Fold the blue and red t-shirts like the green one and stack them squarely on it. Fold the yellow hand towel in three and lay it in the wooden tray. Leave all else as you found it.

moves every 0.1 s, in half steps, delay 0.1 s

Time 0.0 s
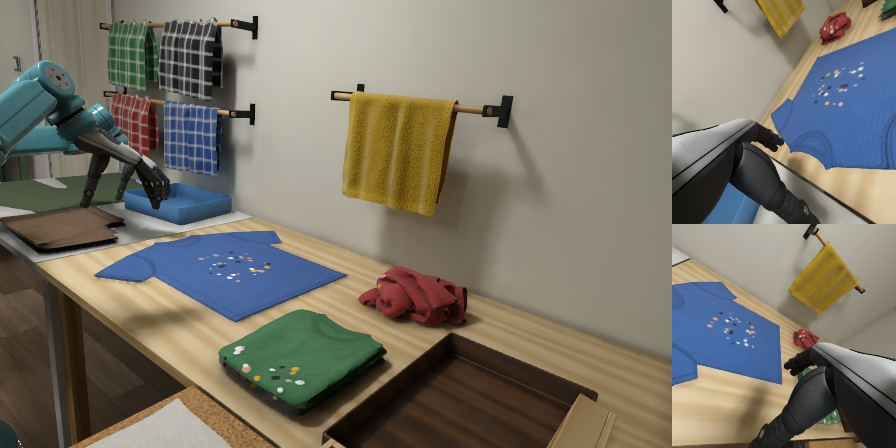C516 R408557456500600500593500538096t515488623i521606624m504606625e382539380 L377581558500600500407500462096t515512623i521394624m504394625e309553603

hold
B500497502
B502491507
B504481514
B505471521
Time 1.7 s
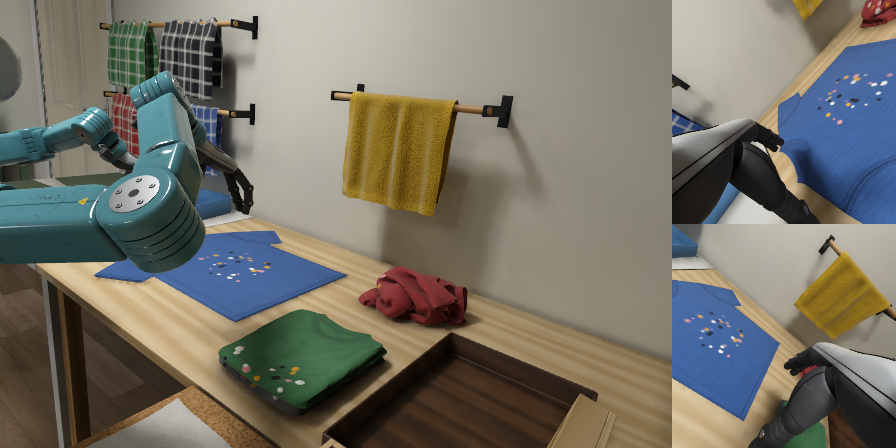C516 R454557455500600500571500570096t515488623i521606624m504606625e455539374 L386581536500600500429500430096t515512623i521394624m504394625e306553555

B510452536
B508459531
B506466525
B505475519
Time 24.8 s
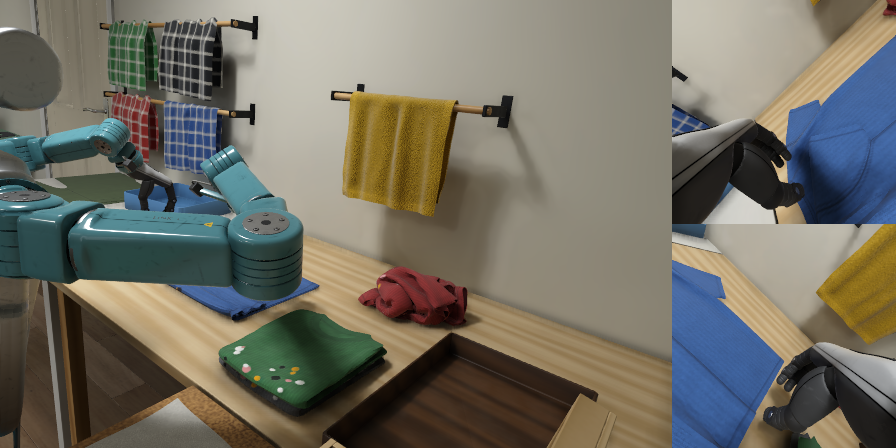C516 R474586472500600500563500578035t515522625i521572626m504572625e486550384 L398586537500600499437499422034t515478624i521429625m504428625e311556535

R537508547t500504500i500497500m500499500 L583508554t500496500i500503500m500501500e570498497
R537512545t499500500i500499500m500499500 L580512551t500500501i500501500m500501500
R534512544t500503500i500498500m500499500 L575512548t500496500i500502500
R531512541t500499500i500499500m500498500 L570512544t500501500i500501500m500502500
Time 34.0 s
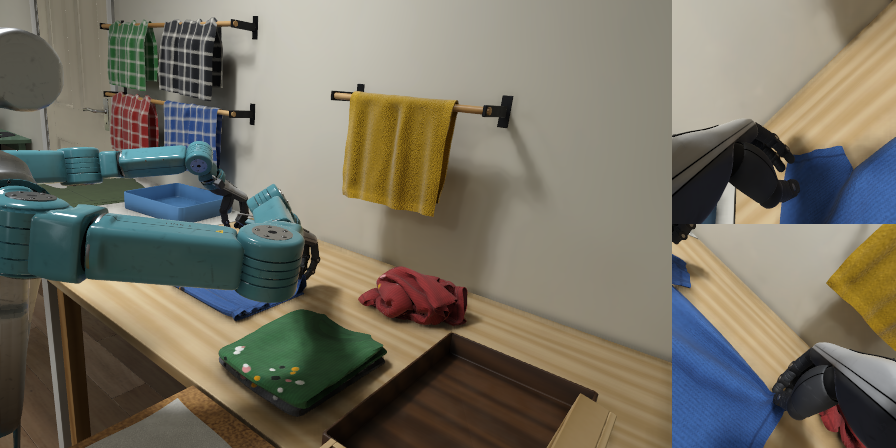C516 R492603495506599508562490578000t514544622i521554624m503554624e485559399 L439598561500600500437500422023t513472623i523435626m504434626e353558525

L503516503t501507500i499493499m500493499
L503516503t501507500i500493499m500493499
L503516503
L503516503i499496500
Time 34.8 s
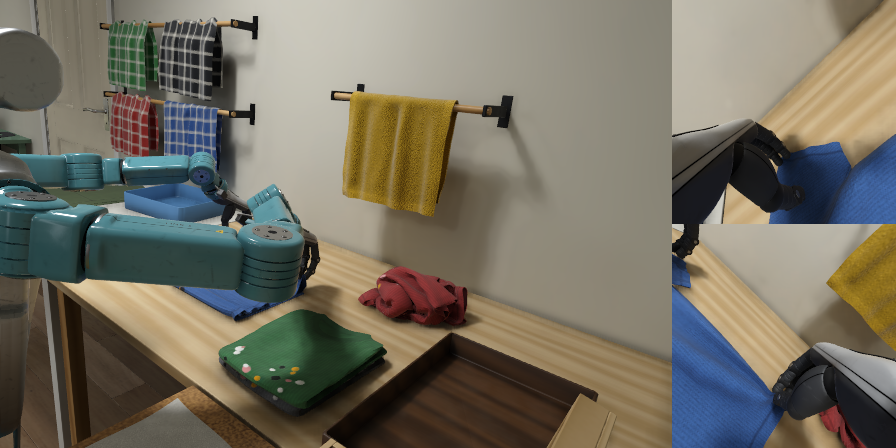C516 R492603495506599508562490578000t514544622i521554624m503554624e485559399 L440605563500600500437500422041t515481624i521425625m504425625e355561524

L502522501
L502520501
L501512502
hold
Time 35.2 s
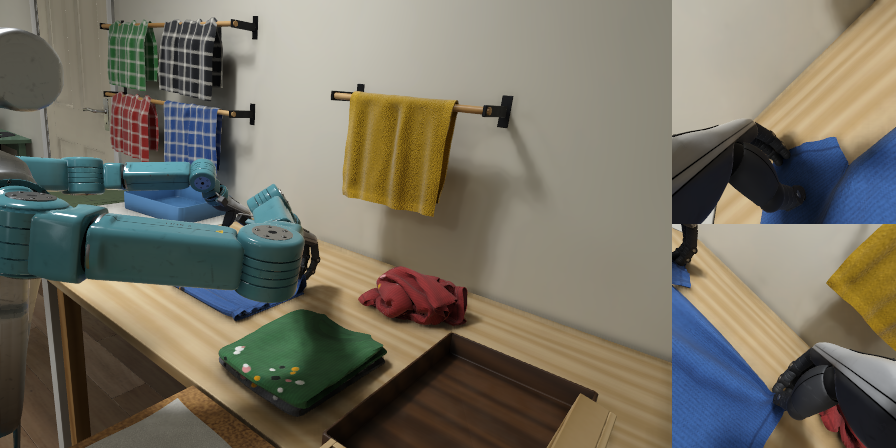C516 R492603495506599508562490578000t514544622i521554624m503554624e485559399 L441610563500600500437500422042t515482624i521425625m504425625e355563523

hold
Lt500498500i500501500m501501500
Lt500494500i500503500
Lt501488499i500507499m500503500
Lt501485497i500510498m500505499
Lt501487497i500509498m500505499
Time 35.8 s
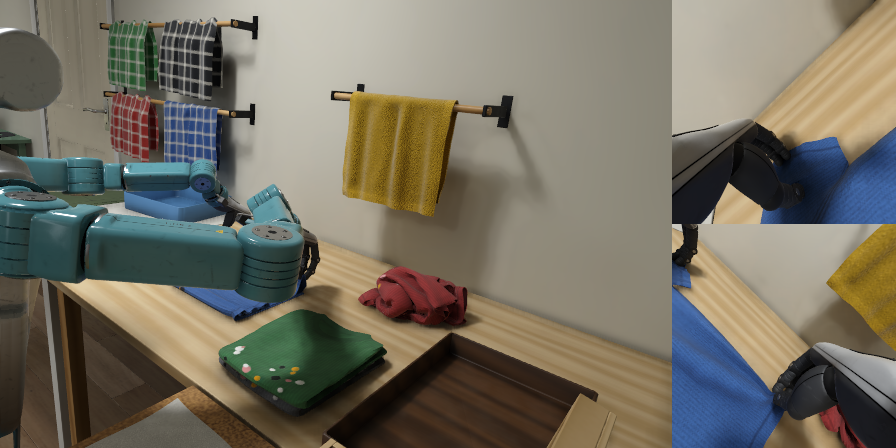C516 R492603495506599508562490578000t514544622i521554624m503554624e485559399 L441610563500600500437500422035t515477624i521428625m504426625e355563523

Lt500493499m500504500
Lt500499500i500502500m500503500
L500502500i500501501
Lt500499500m500502500
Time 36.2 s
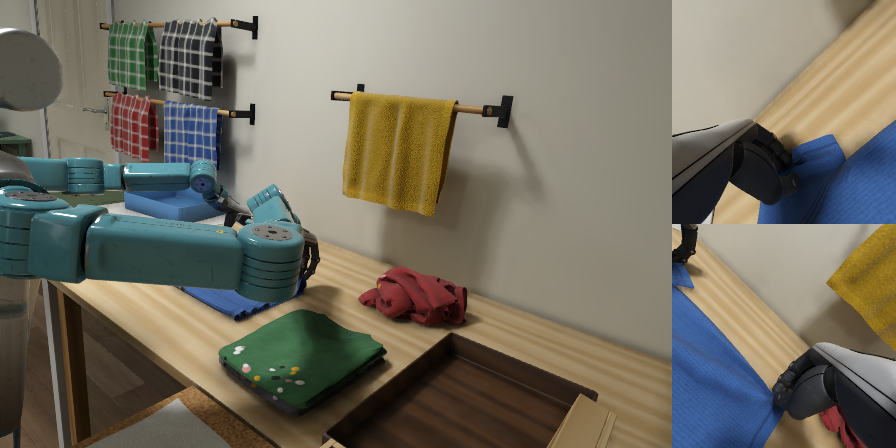C516 R492603495506599508562490578000t514544622i521554624m503554624e485559399 L441610563500600500437500422017t516466622i521436623m504432624e355563523

Li500502500m500502500
Lt500496499i500503499m500503500
Lt500493499i500506499m500504500
hold
Lt500494499i500505500m500503500
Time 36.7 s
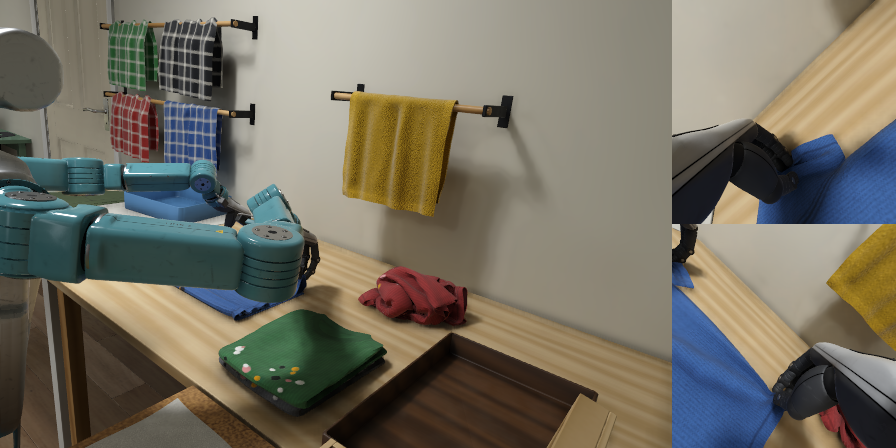C516 R492603495506599508562490578000t514544622i521554624m503554624e485559399 L441610563500600500437500422009t516462621i521440623m504436624e355563523

Lt500495499i500504499m500503500
Lt500495499i500504499m500504500
Lt500495499i500504499
Lm500503499
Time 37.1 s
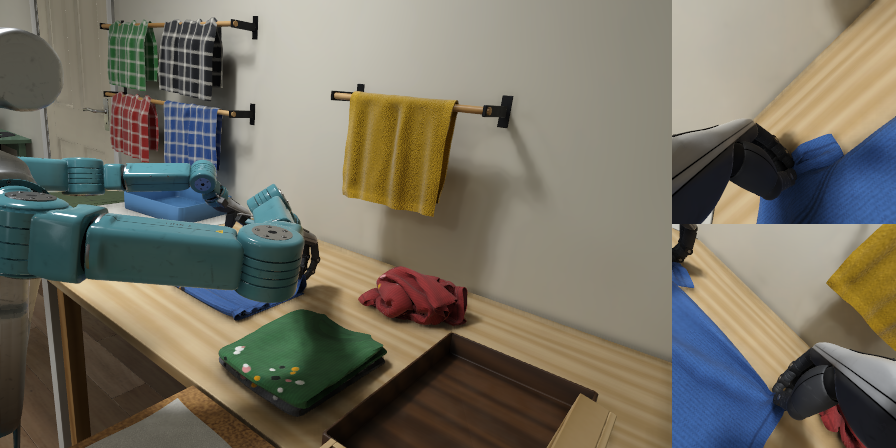C516 R492603495506599508562490578000t514544622i521554624m503554624e485559399 L441610563500600500437500422001t516459621i521444623m504440624e355563523

Lt500494498i499505499m500503500
hold
Li500506499
Lt501493498m500502500
Li500506498
Lt501492498i499506498m500502500
Li499507497m500502499
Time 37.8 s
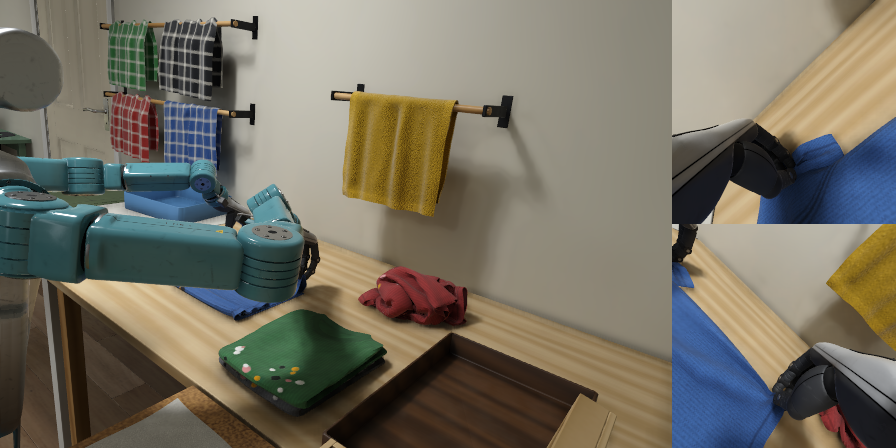C516 R492603495506599508562490578000t514544622i521554624m503554624e485559399 L441610563500600500437500422000t516458622i521445624m504444624e355563523

Lt501492497
Lt501491497m500502499
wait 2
L498500501
R500498500 L498490501i500508498e495488506
R500498500502500499500 L498476499
R500496500 L496466495
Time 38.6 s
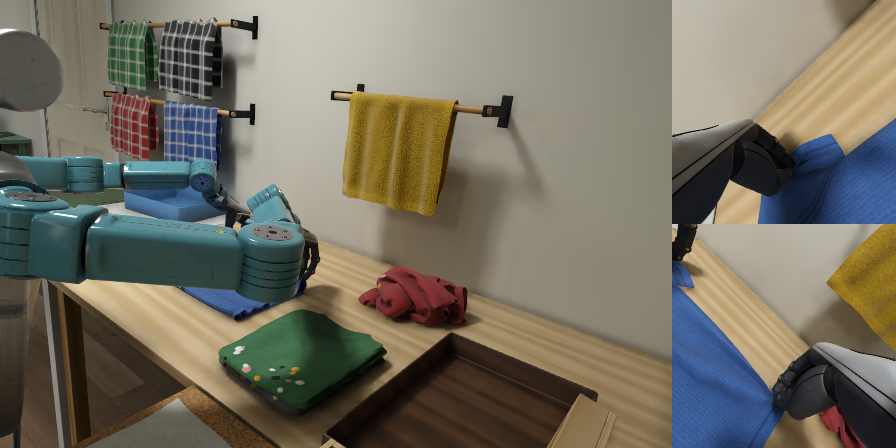C516 R492603495506599508562490578000t514544622i521554624m503554624e485559399 L441608563500600500437500422000t515457622i521444625m504446623e355562524

R499496498501500498500 L495466491t501491497i499509497m500502500
R499496498501500498500 L493470490
R499498498501500498500 L490472488
R499498498503500497500 L490472486t502490496m500502499
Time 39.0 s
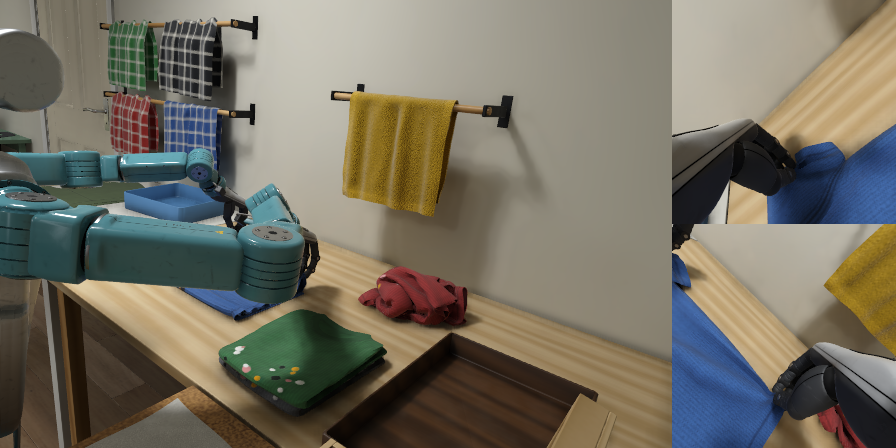C516 R492602495507599509562488577000t514544622i521554624m503554624e485559398 L439602561500600500437500422000t515457623i521445625m504446624e353559525

R499496496 L490472486i499509496
R499496496504500499500 L487474483
R496494495503500497500 L483474480502500499500
R494496494505500496500 L480474477503500497500t502490496
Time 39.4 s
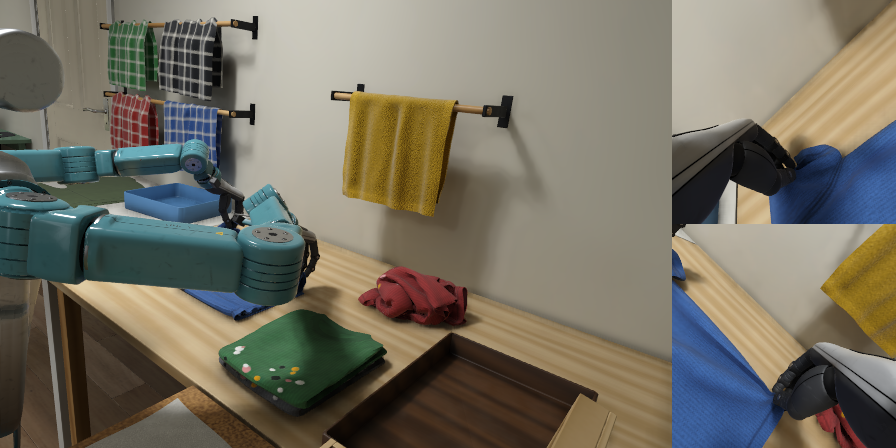C516 R492601494509599512562485577000t514544622i521553624m503553624e485559397 L437596558500600500437500422000t515457622i521445625m504447623e350557527

R493496492505500496500 L479474471505500496500
R493496490505500496500 L474474468505500496500
R492494488507500496500 L473474466506500494500i500509497e462490514
R490496486506500494500 L471478465506500494500
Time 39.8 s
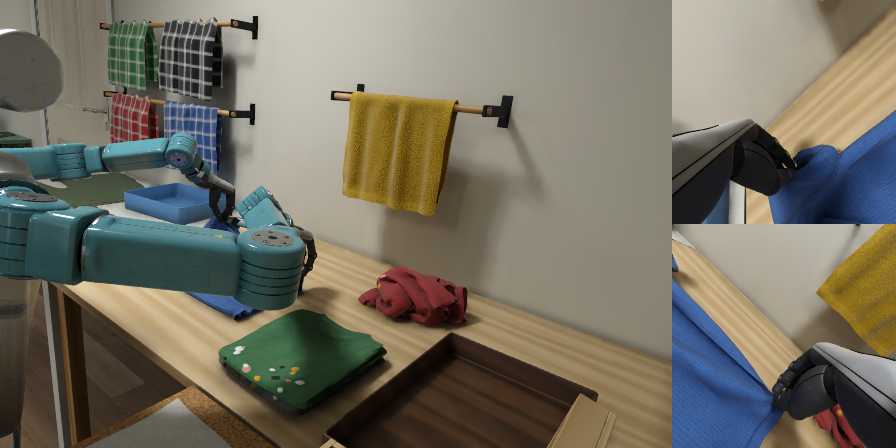C516 R490600492512598516561480576000t514544622i521553624m503553624e486559394 L432590552504600504437506422000t515457622i521445625m504447623e343556530

R490496486506500494500 L470482463506500494500
R490498486507500496500 L472490465507500496500
R490498488507500496500 L473492466507500496500
R490502486506500494500 L472498465505500496500
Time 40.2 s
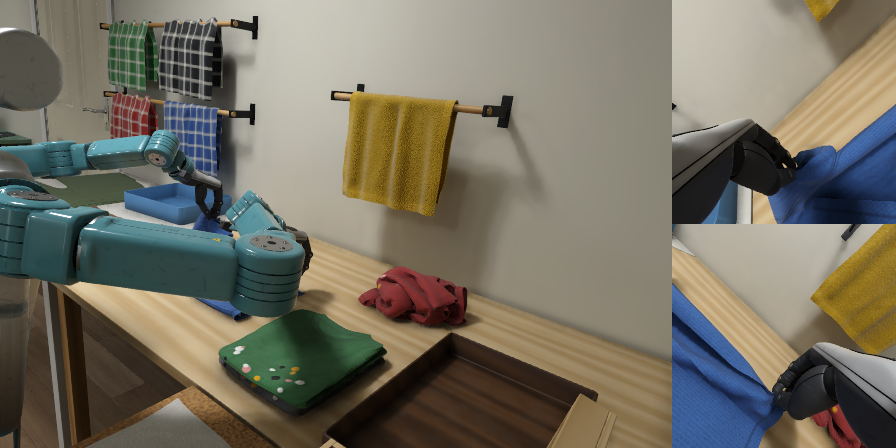C516 R488599490516596521560474575000t514544622i521553624m503553624e486560390 L426587545508599510438513423000t515457622i521446625m504447623e336556533

R490504486506500494500t507532482 L471506465505500496500
R490504488506500494500 L470512463505500496500
R490506488506500494500 L470516463505500496500
R490508486508500493500m501489495 L472518463505500496500e478508505
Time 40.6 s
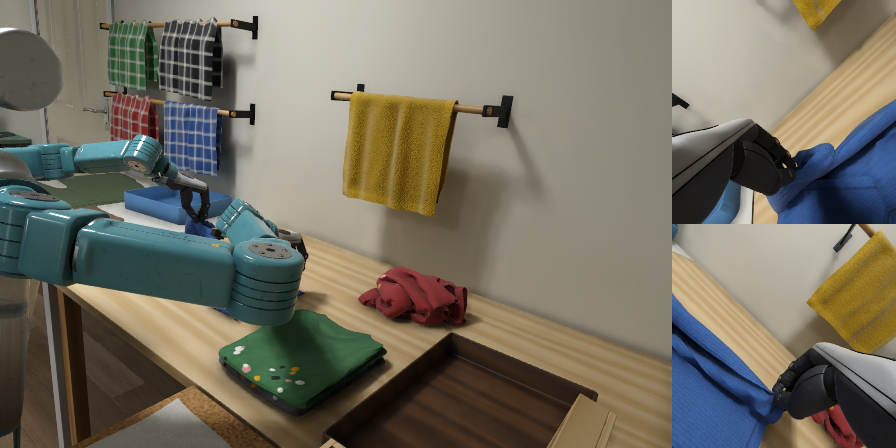C516 R486599487521594526559467574000t514544622i521553624m503554624e486561387 L420588537512598515439519423000t515457622i521446625m504447623e330558534

R490508486508500493500 L472522465505500496500
R492508488507500496500m502489494 L476522470503500497500
R491506490507500496500i498477488e499498490 L477522473503500497500
R490506495505500496500m502489494e504470501 L483520478503500497500
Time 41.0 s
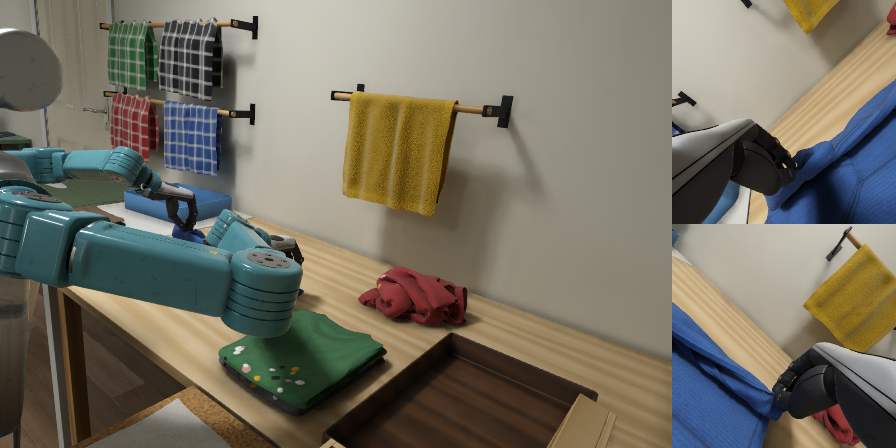C516 R484601485524592531558461572000t514544622i521553624m504553624e485563383 L414592530515597518439523424000t515457622i521446625m504447623e326560534

R494504494503500497500e506446506 L485520479503500497500
Re504458505 L487522483503500497500
R501500496 L487520485504500499500
R499502498500500500500 L491514490
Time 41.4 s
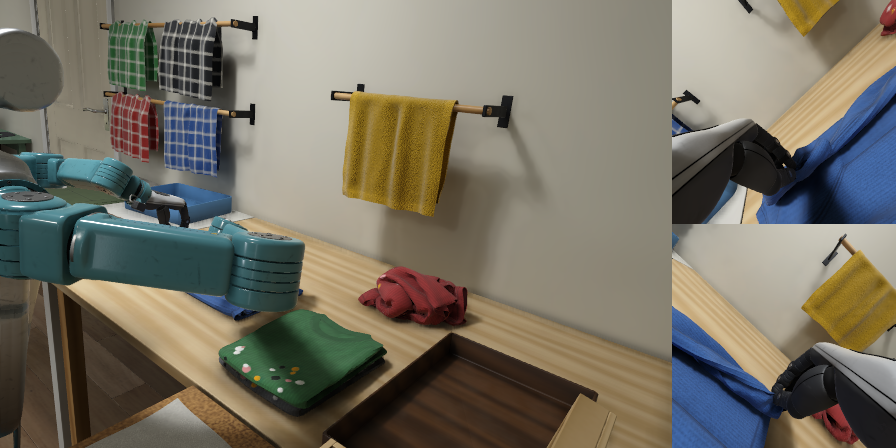C516 R483602484526591533557458571000t514544622i522552624m504553624e486555384 L411597526517596521440527425000t515457622i521446625m504447623e324564534

L497504497502500499500
hold
hold
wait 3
R501500502 L510492514
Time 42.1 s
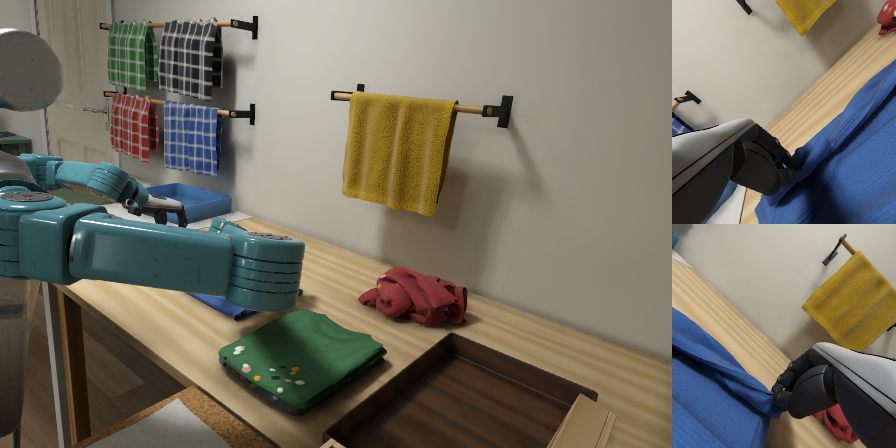C516 R483602483526591533557458571000t514544622i522552624m504553624e486555383 L410598525517596522440528425000t515457622i521446625m504447623e324565534

R502500501498500501500 L520484525
R503500503496500501500 L523484528
R503500503497500503500 L520486525501500498500
L517490522
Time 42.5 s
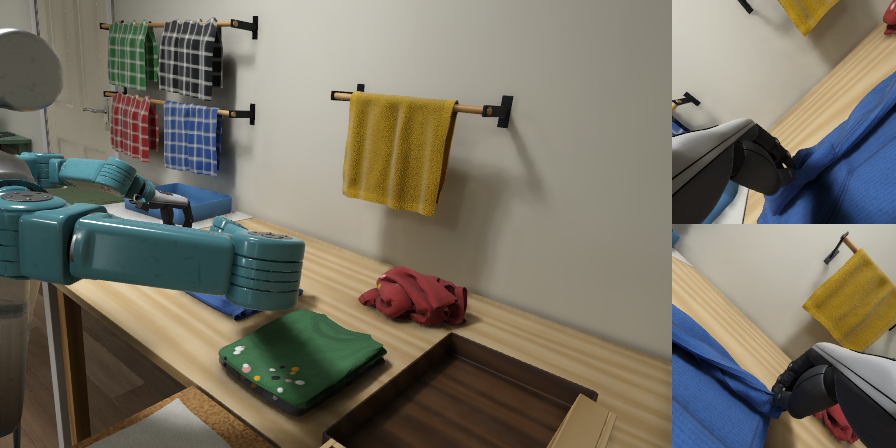C516 R484602484526591532557459571000t514544622i522552624m504553624e486555384 L414595529517596522440528425000t515457622i521446625m504447623e325563534

R501500502498500501500 L516492518
R501500502498502501500 L513496515501500498500e502492501
L510498512
R500502500499500502500 L505498509504500499500
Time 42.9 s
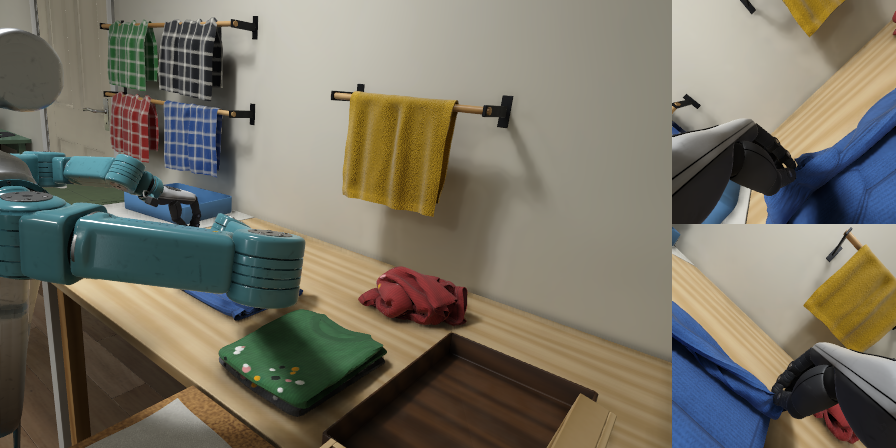C516 R484602484525592530558461572000t514544622i522552624m504553624e486555385 L417594533519596523440529425000t515457622i521446625m504447623e326562534

L504500505
R502502499498500501500 L500506500503500497500
R500504500498500501500 L499512496505500494500
R500504500498500501500 L496518493506500494500
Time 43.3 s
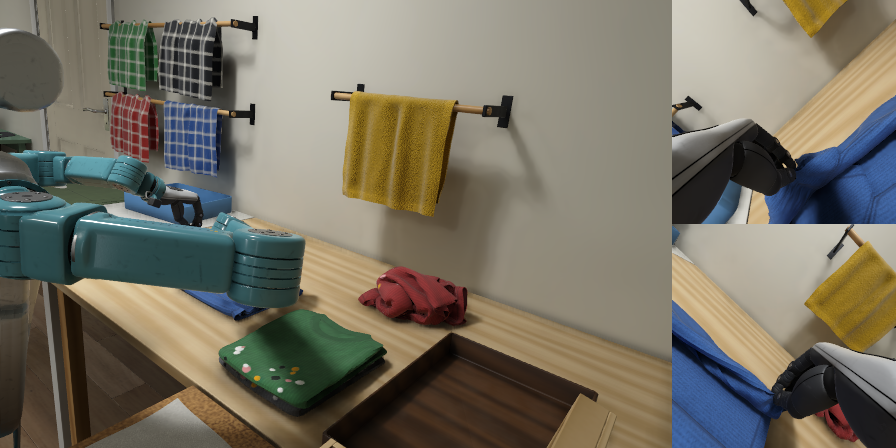C516 R484602484524593530558462572000t514544622i522552624m504553624e486555385 L418594535520595525441532426000t515457622i521446625m504447623e326562534

R499506498498500501500 L493524492508500493500
R499506498499500502500 L491526492508500493500
R498506499499500502500 L493524492506500494500
R499504498 L493520492507500496500
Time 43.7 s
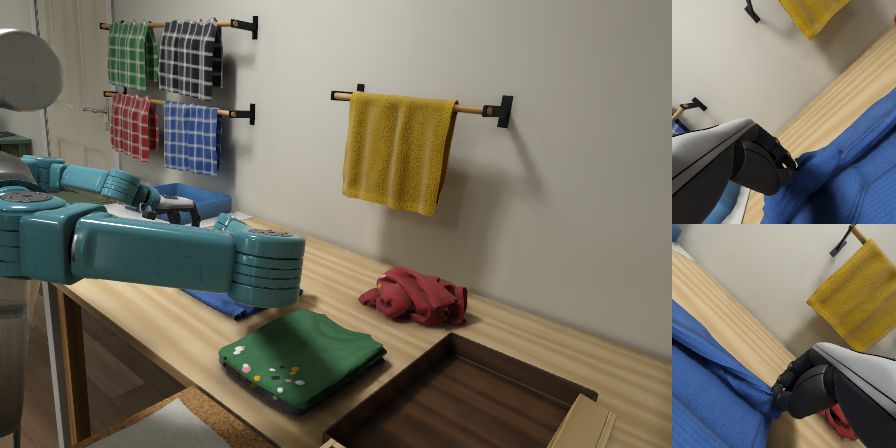C516 R484603484523593528558463573000t514544622i522552624m504553624e486555385 L417598533524592530442539428000t515457622i521446625m504447623e324567534

R499504498498500501500 L493516492507500496500
L493512492505500496500
R498502499 L493512492505500496500
R498502499498500501500 L493512492505500496500
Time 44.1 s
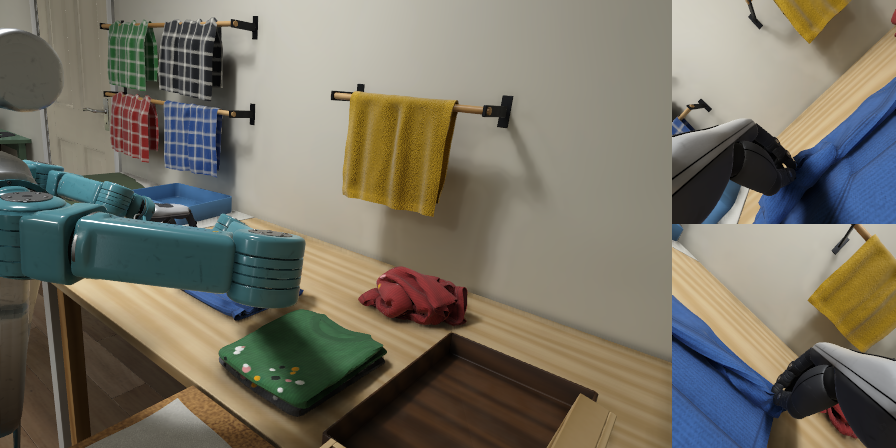C516 R484604483522594527559465573000t514544622i522552624m504553624e486555385 L416602532527590534444544430000t515457622i521446625m504447623e323570533

L494510494503500497500
R500502500 L497506497
hold
hold
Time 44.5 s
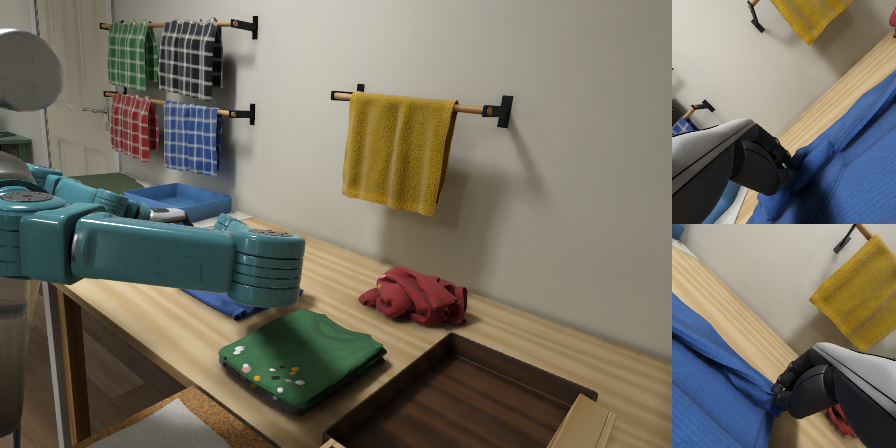C516 R483605483522594527559465573000t514544622i522552624m504553624e486555385 L414604530529588536445547431000t515457622i521446625m504447623e322572533

hold
Rt506529484i498480490m501490495 L499498498t501492497i499507497m500502500
R499498498t503515493i498490495m501496497 Lt501498500i499502499m500499501
Rt502496500i499503500m500504500 L499496498t500507501i500496500m500494501
R499498498499500502500t502492502i501505501m500504501 Lt500508502i500495501
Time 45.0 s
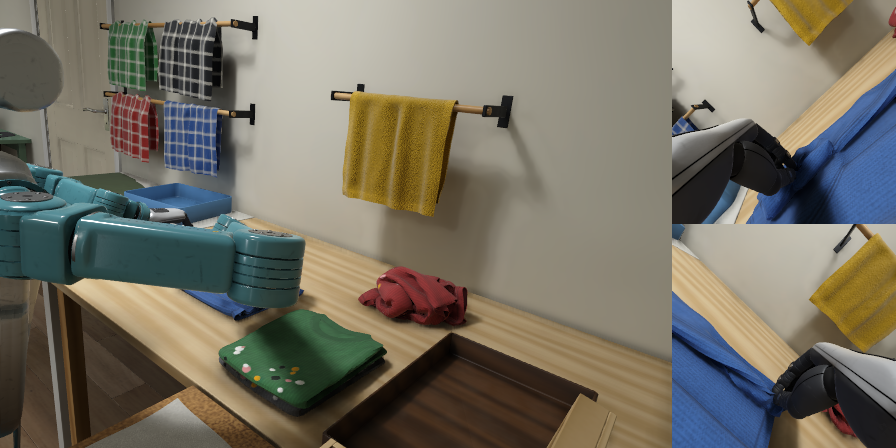C516 R483605483522594527559466573000t513544622i521552624m504553624e486555385 L414604530529589536445547431000t515457623i521446625m504447624e322572533

R498500499t502485502i501510501m500509501 L498496499498500501500t501513502i500490501m500491501
R497500497t502489502i501507501m500505501 L497496497497500503500t500506501i500496501m500497501
R497500497498500501500t500491501i500508500m500507500 L497496497t500507500i500494500m500494501
R497498497496500501500t500498500i500502500m500502500 L497498497499500502500t500501500i500499500m500499500
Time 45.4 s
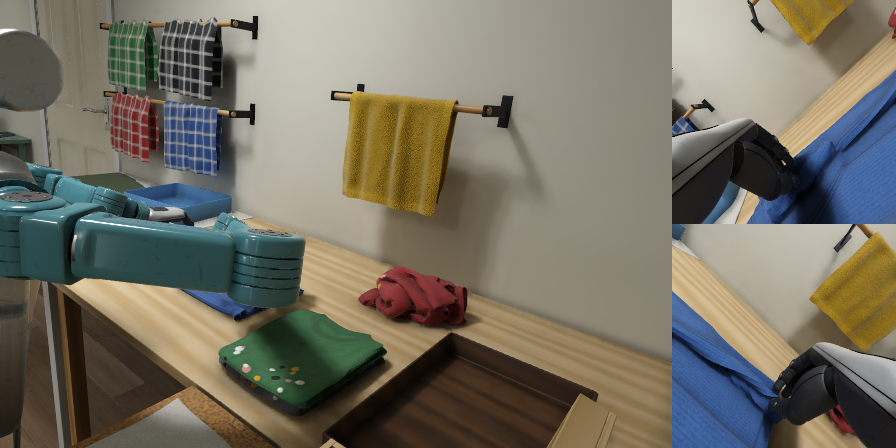C516 R483605483521594526559467573014t515532624i521561625m504561625e486555385 L414603530528589535444545430014t515468625i521438626m504438625e322571533

R497498497497500503500t500496500i500504500m500505500 L497498497497500503500t500506500i500495500m500495500
R496498495t500498500i500502500m500502500 L497498497t500502500i500499500m500499500e501490502
R496498495499500502500t500496500i500504500m500504500 L496498495497500503500t500506500i500495500m500495500
R496500495497500503500t500498500i500502500m500502500 L496498493495500504500t500501500i500499500m500499500
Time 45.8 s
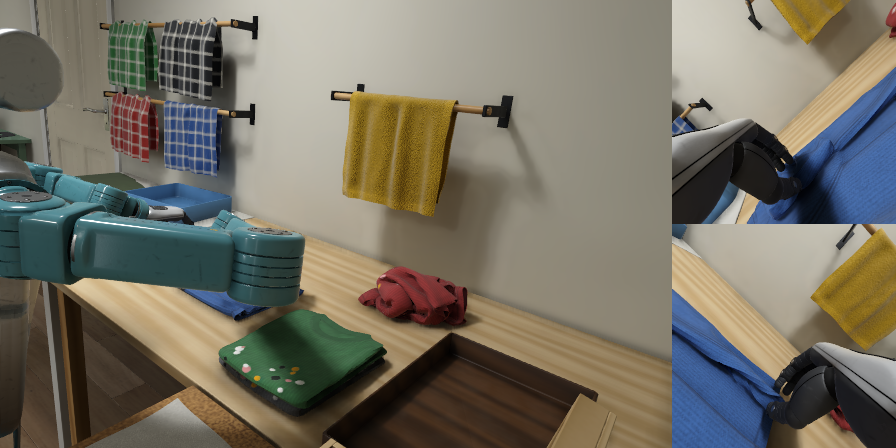C516 R482604482520595524560469574023t515528624i521566625m504566625e486554384 L413602529527590533443543430022t515472625i521435626m504435625e323570533

R496500495t500497500i500503500m500503500 L493500492493500504500t500505500i500495500m500495500
R496498495497500503500 L493500492493500504500t500501500i500498500m500499500
R494498494495500504500t500497500i500503500m500503500 L490500488492500507500t500504500i500495500m500496500
R494500494493500504500 L489500485490500509500t500501500i500499500m500499500
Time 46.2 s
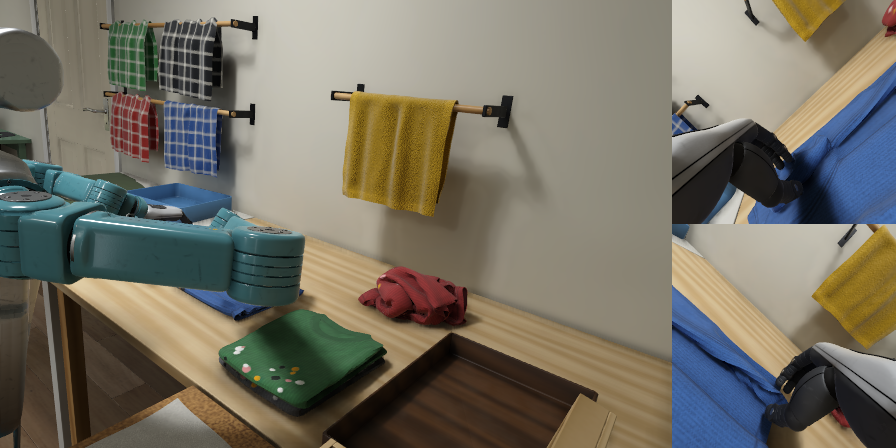C516 R481604480518596522560472575028t515525624i521569625m504568625e486553384 L412602527524592530442538428030t515476625i521431626m504431625e323569533

R493500492493500504500t500498500m500502500 L487498485488500510500t500504500i500497500m500496500
R493498492492500507500t500497500i500502500m500502500 L487498485486500510500t500502500i500499500m500498500
R493498490492500507500t500498500 L487500485486500510500t500504500i500497500m500496500
R493496490492500507500t500497500i500502500m500502500 L490498486486500510500t500501500i500499500m500499500
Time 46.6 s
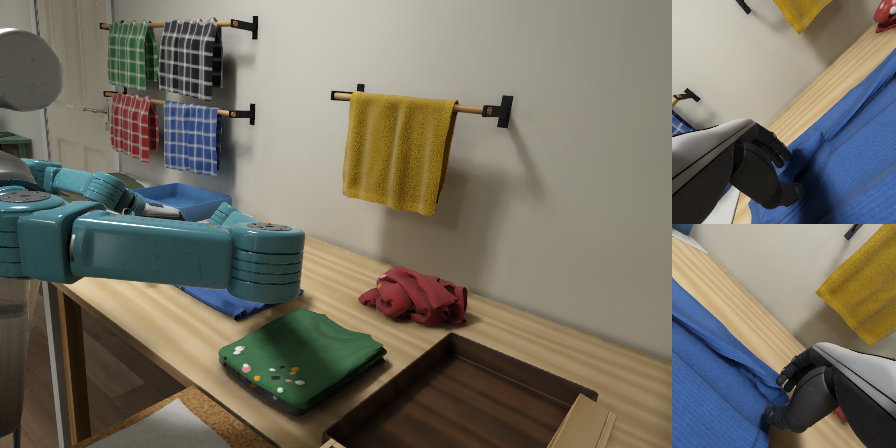C516 R479604479514598517561478576033t515523624i521571625m504571625e486552384 L409602524518596522440528425035t515478624i521428626m504428625e323568533

R491488490490500507500t500497500i500503500m500503500 L488490489486500510500t500503500i500497500m500497500
R489478491490500509500 L485478492486500510500m500499500
R488468493490500509500t500497500i500503500m500503500 L482470497486500510500t500503500i500497500m500498500
R486462494490500507500e499470509 L484464503488500510500e494468506
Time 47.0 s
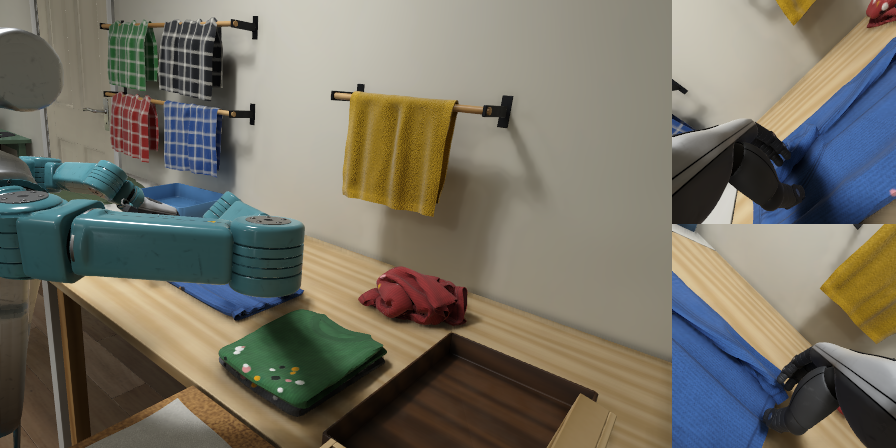C516 R477602476508599511562487577040t515520624i522574625m504574625e486550384 L406600521510599512438516423040t515481624i521425626m504425625e323566534

R482462497490500507500t500496500i500503500m500503500 L486462510492502509500t501502500i500498500m500497500
R480464498492500507500t500498500 L486464517494506506500m500498500
R477464501495500504500t500496500i500504500m500504500 L487466521494510506500t500503500i500497500m500497500
R472462504495500504500t500498500i500502500m500502500 L489466524494514506500t500502500i500498500
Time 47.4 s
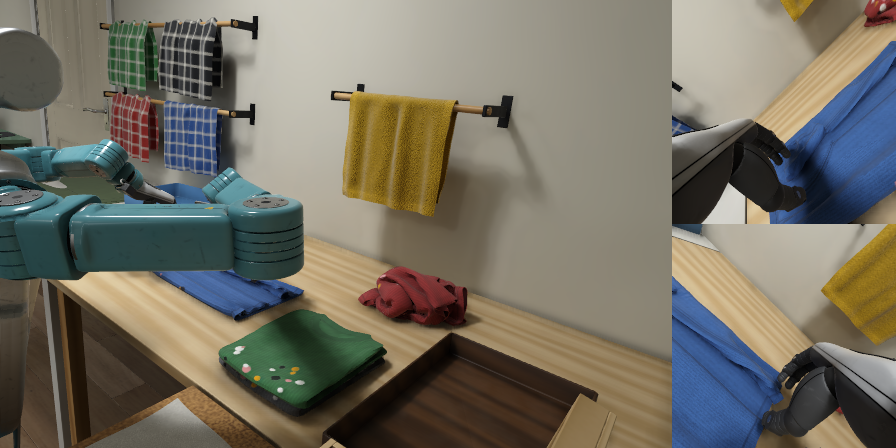C516 R474594475503600504563495578046t515517624i522577625m504577625e486544386 L402593522504600505436507424045t515483624i521423626m504423626e320560535

R469462509t500496500i500503500m500503500 L488464531495516506500t500504500i500497500m500497500
R468462512497500503500 L488464537497520503500t500502500m501499500
R464462513t501497500i499503500m500503500 L488464543497524503500t500504500i500497500m501497500
R464462513498500501500 L491466547498524501500
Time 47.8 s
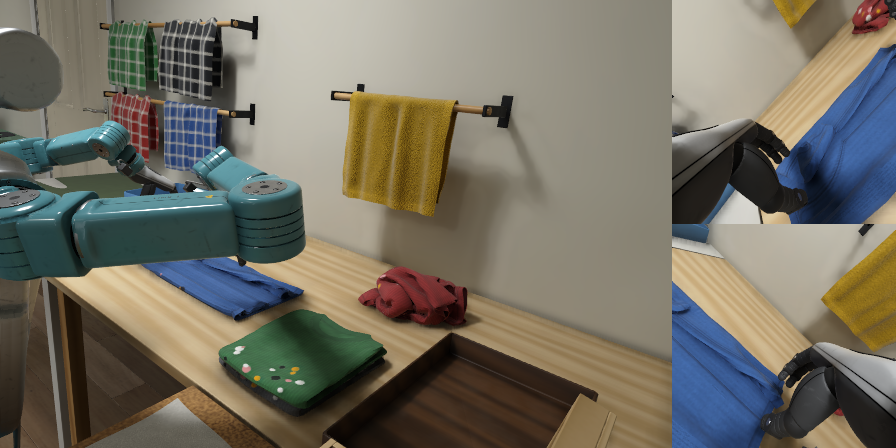C516 R467586476501600501563499578052t515513624i522580625m504580625e485540391 L400585528501600501427501432051t515486624i521420626m504420626e314556536

R478476509 L495478531500516500500t500502500m500498500
Ri500501500
hold
hold
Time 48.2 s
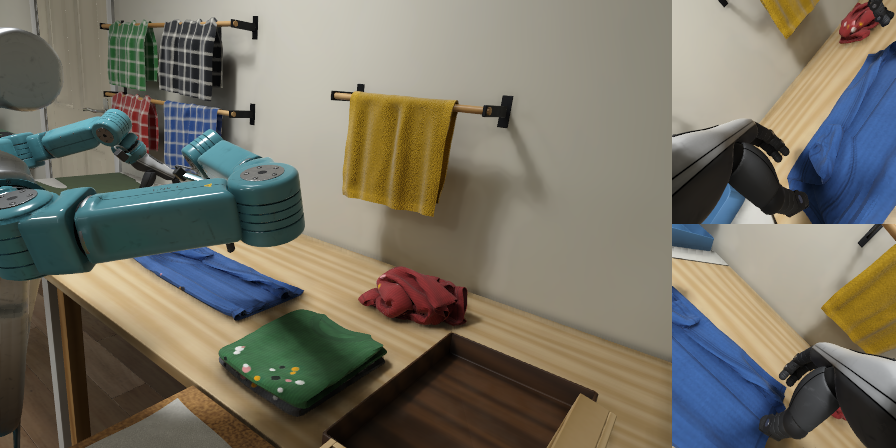C516 R462580478501600500563500578056t515512624i521582625m504582625e484537396 L398580535500600500419500441055t515489624i521418626m504418626e310554535

R470500520500492500500 L499504511500514500500
R441502539500484500500 L500510521500530500500
R427502549500482500500e484486565 L498512528499536498500
R431502548500482500500 L497512526501534498500
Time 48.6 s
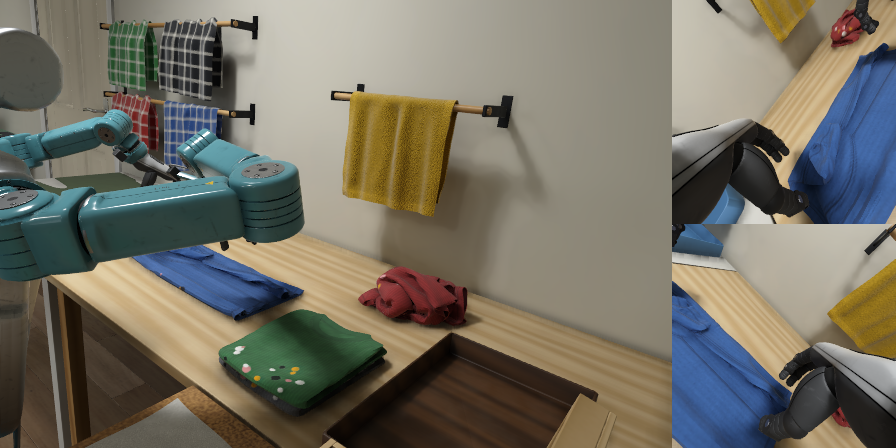C516 R456581482501600500558500581056t515512624i521582625m504582625e483536401 L399581537500600500414500450055t515489624i521418626m504418626e308555535

R432502544500482500500 L499510523501532498500e482504497
R434504543500482500500 L500510521499532498500
R434506543501482502500 L500512521500532500500
R438508542501482502500i500499500 L500514521500530500500
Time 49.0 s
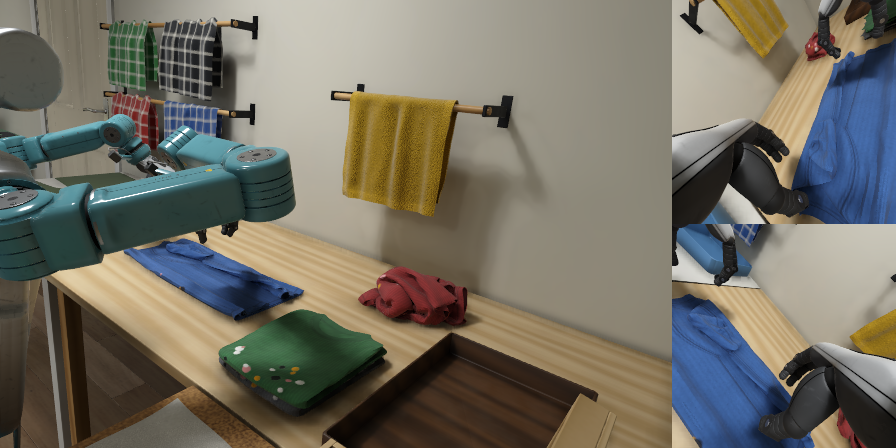C516 R442581492501600500547500588056t515512624i521582625m504582625e479534415 L398584542502600500404501472055t515489624i521418626m504418626e305557535

R439506540500484500500 L501512518501528498500
R439506540500484500500 L501510516501526498500
R441508539502484499500 L501512516500524500500
R444508536502484499500t500501500m500499500 L503514516500522500500
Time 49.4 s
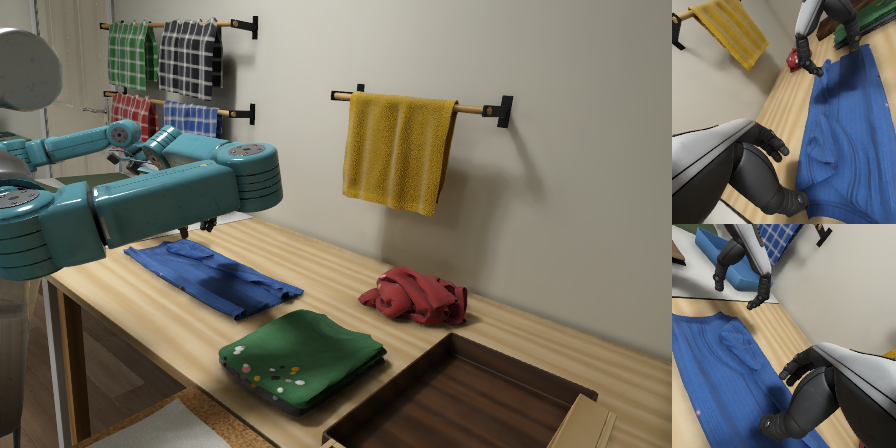C516 R428583501500600499536500593056t515512624i521582625m504582625e473534427 L399586546503600500400503493055t515489624i521418626m504418626e305559535

R444508536500484500500 L502512512501520498500
R444508536501486502500 L503512510501518498500
R447510533501486502500 L503512510499516498500
R449510532500486500500 L505514509500516500500
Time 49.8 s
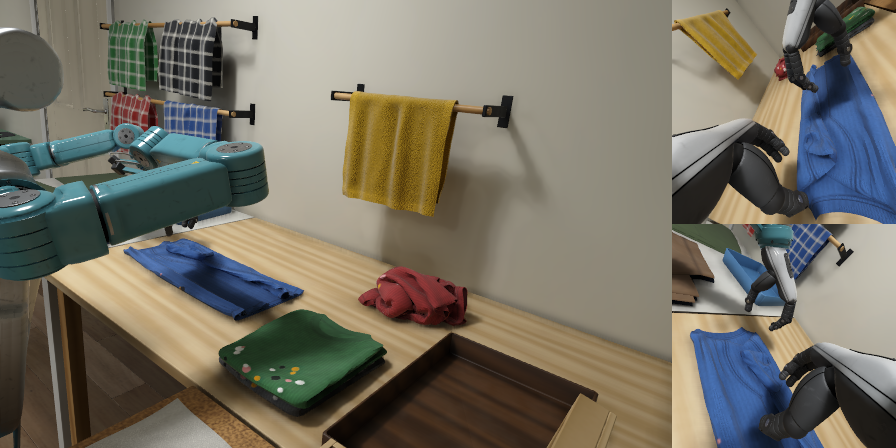C516 R416584509501600500525500597055t515512624i521582625m504581625e466536436 L399589549504600500400504508055t515489624i521418626m504418626e307561535

R449510532500486500500 L505512509500514500500
R447512533500486500500 L506512506499512498500
R447516533502486499500 L506512505499510498500
R445518533502486499500t500501500 L507512504499510498500
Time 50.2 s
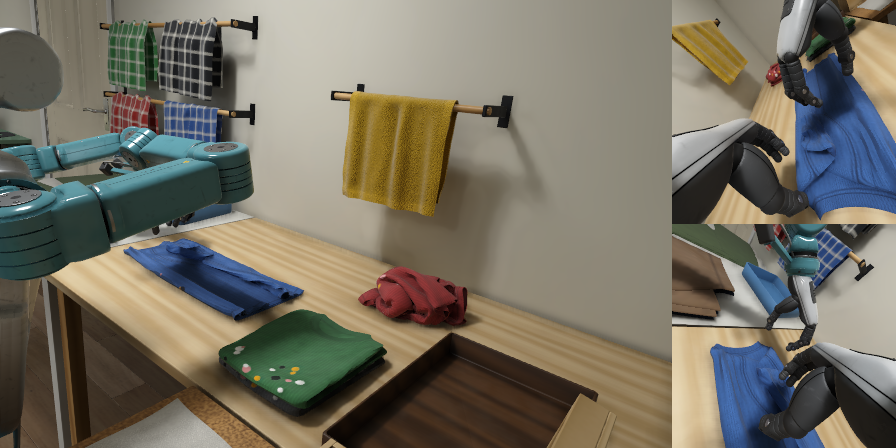C516 R405587516500600499515501599055t516512624i521582625m504581625e458537444 L400592550504600499402504519055t515489624i521418626m504418626e310562535

R445520533501486502500i500499500 L507512504499510498500
R447522533501486502500 L507514504499510498500
R451524530502486499500 L507514502499510498500
R456524526502488499500 L507514502499508498500
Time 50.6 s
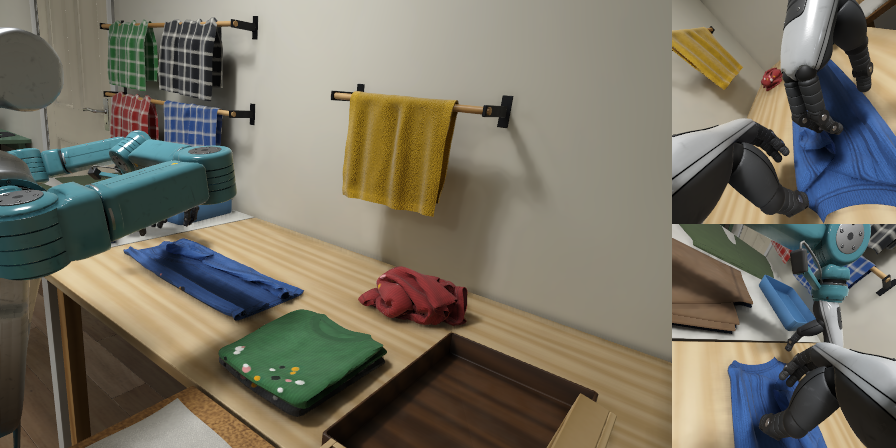C516 R394591523500600500504500600054t516513624i521581625m504581625e449540451 L402594551505600498404506526055t515489624i521418626m504418626e313564535

R461524522500490500500m500499500 L507514502499506498500
R467526521500492500500 L504514501500504500500
R475526514501494502500 L504514499502504499500
R484524509501496502500e490524507 L502516501
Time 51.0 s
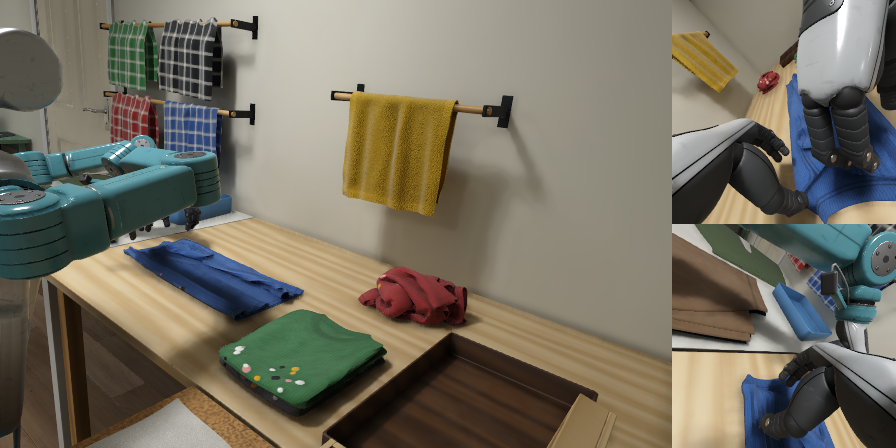C516 R385596528501600500497500600053t516513624i521581625m504581625e441544455 L403597551506600497405507531055t515489624i521418626m504418626e315565534

R493524504e495530504 L502518501e500502500
R497524503e497530503 L500520500
R499522502 L500520500
R498524501 L500524500
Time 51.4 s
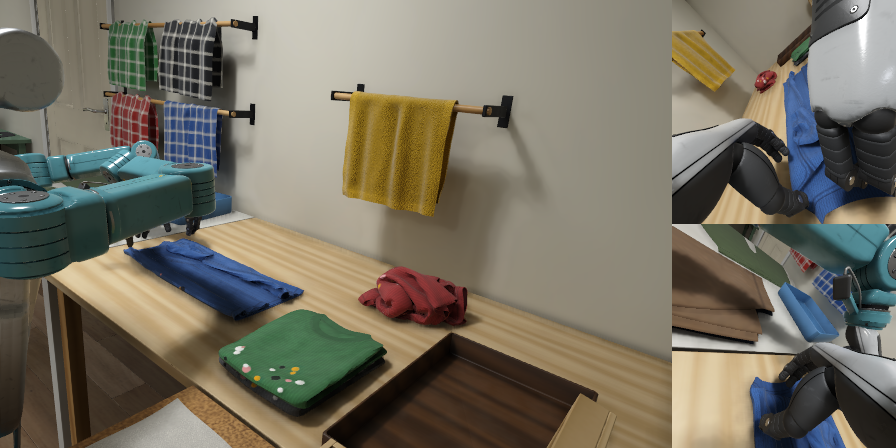C516 R383601529500600500495500600053t516513624i521581625m504581625e440550457 L404601552507600498406507532055t515489624i521418626m504418626e315566534

R500526500 L500526500
R500526500e499528498 L499526498
R500526500e498534499 L500526500
R500524500e498530499 L500526500
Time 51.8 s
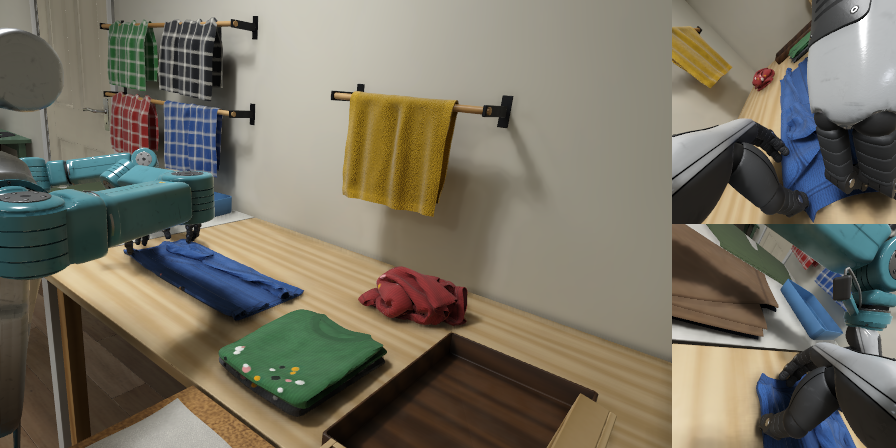C516 R383607529500600500495500600053t516513624i521581625m504581625e439554457 L403606551507600498406507532055t515489624i521418626m504418626e314569534

R500516500e500518500 L500518500
hold
hold
hold
